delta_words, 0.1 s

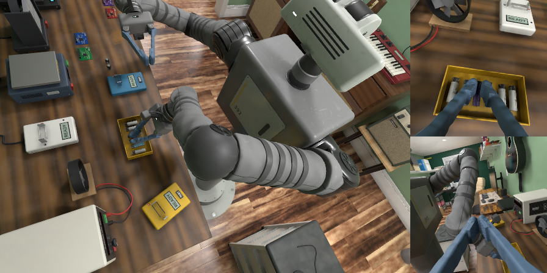R -57 504 479, 37 7 -93, -93 4 -36, 0. L -92 753 331, -63 74 -24, -36 0 93, 7. Camera 782, 20 88 43, 98 -22 0

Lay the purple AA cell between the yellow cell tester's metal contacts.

R right 0 tipaway 0 L right 1 down 2 near 1 tipaway 0 open 1
